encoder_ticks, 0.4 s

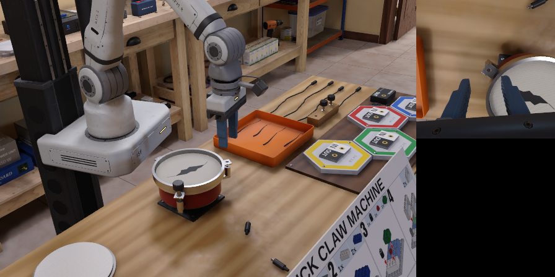R joints 17 15 115 0 50 -10, 488 -132 154, 0 0 -100, -13 -99 0, 41. Torso joints 419. Base. Camera 823 -1017 673, -35 80 -48, 93 37 -5
2244,2218,3356,2050,2618,1936,41,419,0,0,2048

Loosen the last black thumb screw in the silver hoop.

2392,2237,3328,2044,2630,1999,41,419,0,0,2048
